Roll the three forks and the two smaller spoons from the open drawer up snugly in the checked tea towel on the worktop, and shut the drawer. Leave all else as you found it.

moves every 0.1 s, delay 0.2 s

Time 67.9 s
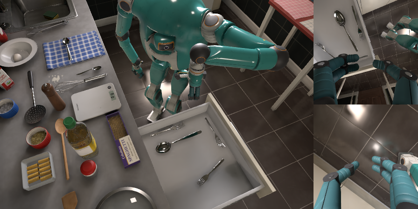C557 R457876569498597523588512454030t500476646i512522647m488522647e440746548 L540698395500600500499500600028t500523630i512478631m488478631e613651400

hold
L504505490500497500500
L510511478500493500500
L517518466500490500500
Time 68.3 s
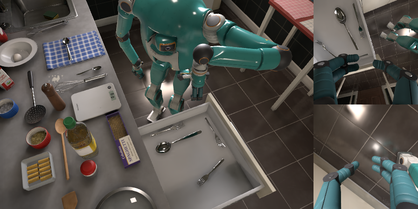C557 R457876568498597523588512455030t500476646i512522647m488522647e441746548 L541698394500600500498500600028t500523630i512478631m488478631e614652401

L521523457500487500500
L523525453500485500500
L523526451499485500500
L524526450499485500500
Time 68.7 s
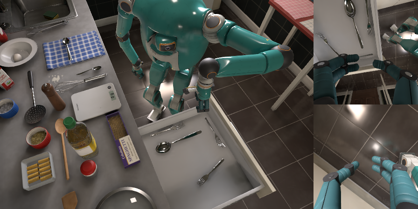C557 R457876568498597523588512455030t500476646i512522647m488522647e441746548 L548707378500600501481499598028t500523630i512478631m488478631e618654403

L524526450499484500500
L524526450499484500500
L523527450499484500500
L522527451499483500500
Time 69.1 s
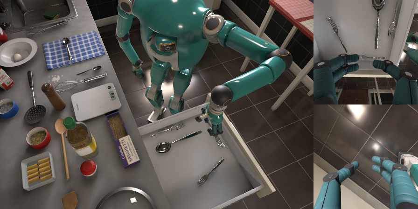C557 R457876568498597523588512455030t500476646i512522647m488522647e441746548 L560719354500600501456499590028t500523630i512478631m488478631e616660401

L521528454499483499500e483516487
L517532463499488499500e483516488
L511534474499494500500e485517490
L506532485
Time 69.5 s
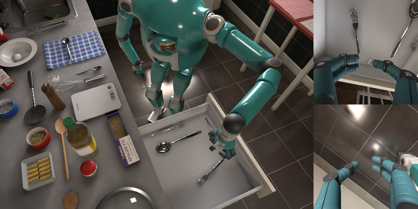C557 R457876568498597523588512455030t500476646i512522647m488522647e440746548 L568730336500600501438499578028t500523630i512478631m488478631e609667395

L502526494
L500515499
hold
hold
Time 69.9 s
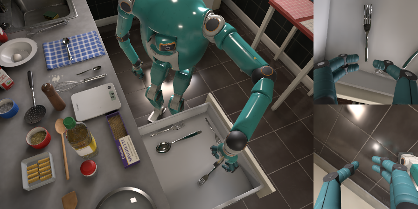C557 R457876568498597523588512455030t500476646i512522647m488522647e441746548 L571742330500600500435499576028t500523630i512478631m488478631e606672394

hold
L499510500500499500500
L499521500
L498527500500499500500
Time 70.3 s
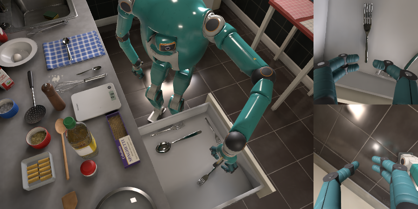C557 R457876568498597523588512455030t500476646i512522647m488522647e441746548 L571744330500600500435500576028t500523630i512478631m488478631e606673394

L498528501
L499524500
L500521500
L500518500
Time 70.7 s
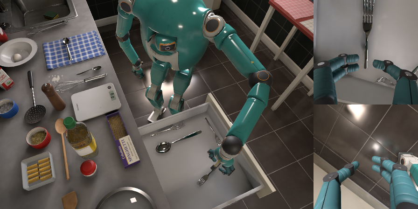C557 R457876568498597523588512455030t500476646i512522647m488522647e441746548 L570755330500600500434500575028t500523630i512478631m488478631e604679393

L500516501
L500509500
hold
hold
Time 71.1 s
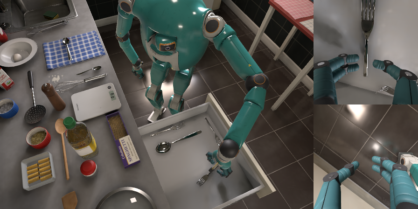C557 R457876568498597523588512455030t500476646i512522647m488522647e441746548 L570762330500600500434500575028t500523630i512478631m488478631e603682393

hold
L500501500
L500503500
L500506501
L500506500
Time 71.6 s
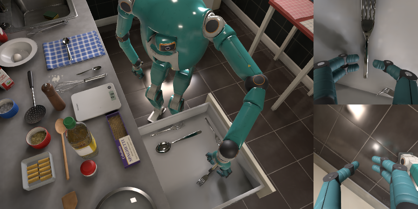C557 R457876568498597523588512455030t500476646i512522647m488522647e441746548 L570763330500600500434500575028t500523630i512478631m488478631e603682393

L500506500
L500506500
L500506500
L500505500
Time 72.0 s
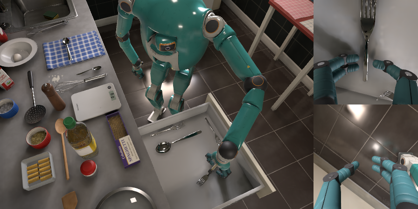C557 R457876568498597523588512455030t500476646i512522647m488522647e441746548 L570765330500600500434500575028t500523630i512478631m488478631e602684393

L500500500
hold
hold
hold
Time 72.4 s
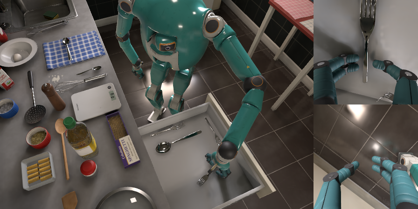C557 R457876568498597523588512455030t500476646i512522647m488522647e441746548 L570765330500600500434500575028t500523629i512478630m488478631e602684393

L501500500
hold
Lt500493500i500505500m500505500
hold
Li500505500m500505500
Lt500497500i500505500m500505500
Lt500498500i500505500m500505500
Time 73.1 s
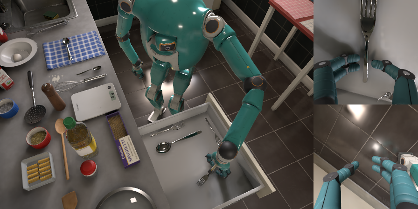C557 R457876568498597523588512455030t500476646i512522647m488522647e441746548 L570765330500600500434500575018t500517630i512483631m488483631e602684393

Lt500498500i500505500m500505500
Lt500497500i500505500m500505500
Lt500496500i500505500m500505500
Lt500496500i500505500m500505500
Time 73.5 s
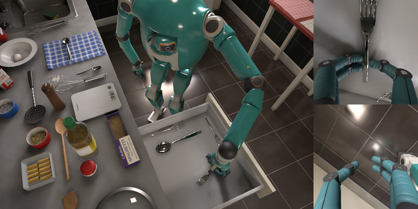C557 R457876568498597523588512455030t500476646i512522647m488522647e441746548 L570765330500600500434500575011t500515630i512487631m488487631e602684393

Lt500501500i500502500m500505500
Lt500497497i500503498m500503498
Lt500491493i500507495m500507495
Lt500485490i500511493m500510493
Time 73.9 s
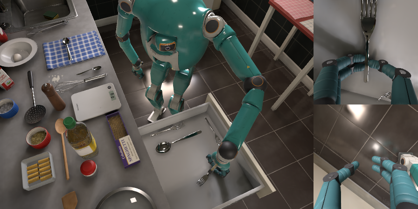C557 R457876568498597523588512455030t500476646i512522647m488522647e441746548 L570765330500600500434500575006t500514630i512491631m488492631e602684393

hold
Lt500489495i500510495
L500501500500499499500t500492496i500507497m500508496
Lt500494498i500505498m500506497
Lt500497499i500503499m500504498
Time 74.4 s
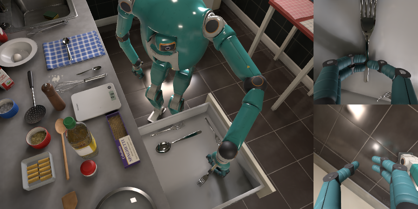C557 R457876568498597523588512455030t500476646i512522647m488522647e441746548 L570765330500600500434500575002t500511628i512492629m488492630e602684393

Lt500499500i500501500m500502498
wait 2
L500496500
L500491500
L500486500
L500482500t500498500i500502500m500503499
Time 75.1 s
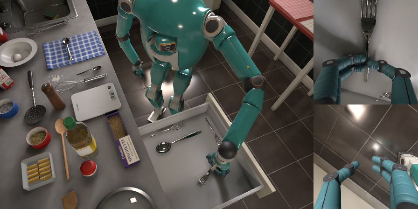C557 R457876568498597523588512455030t500476646i512522647m488522647e441746548 L570764330500600500433500575003t500512629i512492630m488492630e603683393

L500472499t500497499m500503499
L500462499i500503499
L500456500
L500454501
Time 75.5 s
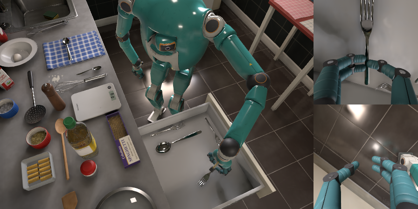C557 R457876568498597523588512455030t500476646i512522647m488522647e441746548 L570754330501600500433501575002t500512629i512492631m488493630e605677393

L498454504
L496456508500499500500
L492460517500494501500
L488465527501488501500
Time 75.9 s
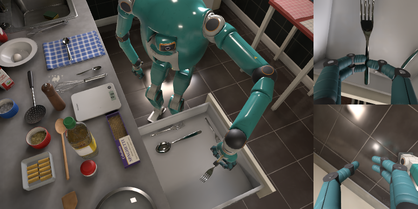C557 R457876568498597523588512455030t500476646i512522647m488522647e441746548 L570734331501600499433501575002t500512630i512493630m488493630e608668395

L484471536501484500500
L481476543500482500500
L480479547500481500500
L480479548500481500500m500502500
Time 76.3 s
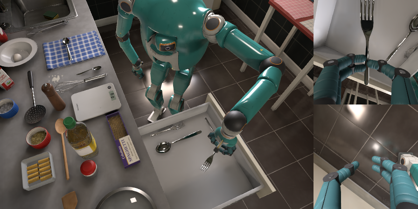C557 R457876568498597523588512455030t500476646i512522647m488522647e441746548 L564719344500600500421500561002t500512630i512493630m488493630e615660400

L479480547501481501500
L479480547501482501500
L479480547501482501500
L479481547501482501500
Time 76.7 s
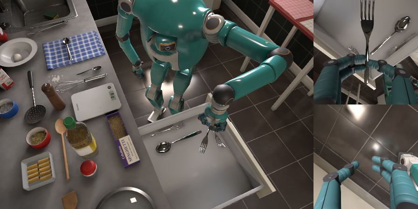C557 R457876568498597523588512455030t500476646i512522647m488522647e441746548 L555710365500600500407500537002t500512630i512493630m488493630e619655404

L479481546501482500500e497490498
L480481544500483500500
L484485535500486501500
L488490525501490501500
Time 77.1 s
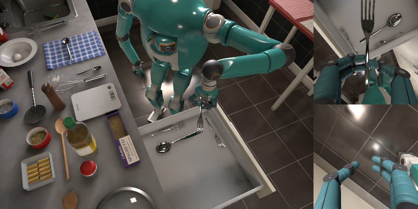C557 R457876568498597523588512455030t500476646i512522647m488522647e441746547 L545701388500600499400501508001t500512630i512493630m488493630e617651404

L494494513501494500500
L498498504501498500500
hold
hold
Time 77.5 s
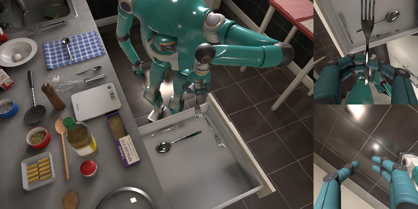C557 R457876568498597523588512455030t500476646i512522647m488522647e441746548 L542698395500600500400500498001t500512630i512493630m488493630e615650402

hold
B497497497
B491493492
B484488486
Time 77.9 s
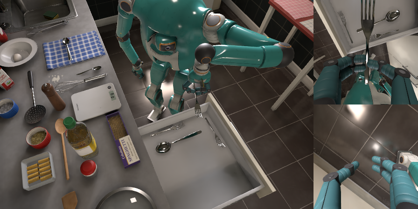C557 R457876569498597523588512455030t500476646i512522647m488522647e441746548 L542698395500600500400500498001t500512630i512493630m488493630e615650403

B477483481
B472479476
B466475471
B462472467
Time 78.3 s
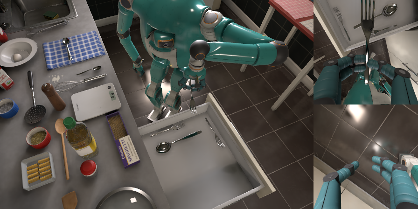C557 R459876581499597523586512451030t500476646i512522647m488522647e442746564 L536698404500600501400500503001t500512630i512493630m488493630e608650409

B458470464
B455468462
B453466459
B452466458
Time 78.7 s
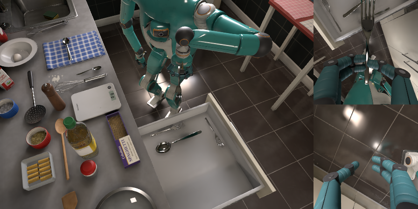C557 R464876608502597523580512442030t500476646i512522647m488522647e446746594 L523698424500600501401500513001t500512630i512493630m488493630e594650422

B452465459
B452466459
B453467460
B456469463
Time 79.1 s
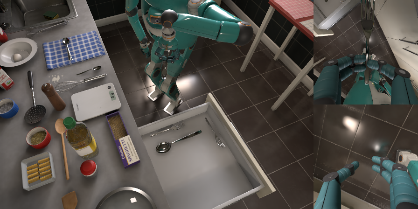C557 R476876644505597522571512431030t500476646i512522647m488522647e455746629 L508698454500600501404500527001t500512630i512493630m488493630e580650439

B460471466
B465474469
B469477473
B474481477
